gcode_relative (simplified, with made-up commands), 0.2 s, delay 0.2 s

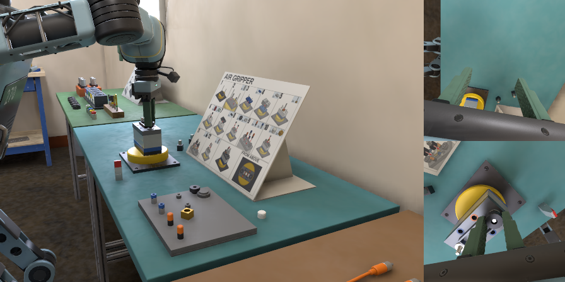R 461 -13 139, -1 0 -100, -38 -92 0, 25. L 441 362 304, 0 0 -100, 99 17 0, 68. Base. Camera 359 -1083 381, 25 93 -28, 96 -27 -1

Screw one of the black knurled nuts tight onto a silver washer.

T1 G91 G1 X-0.5 Y-0.2 Z0.0 A-0.3 B0.2 C-22.8 S0.0
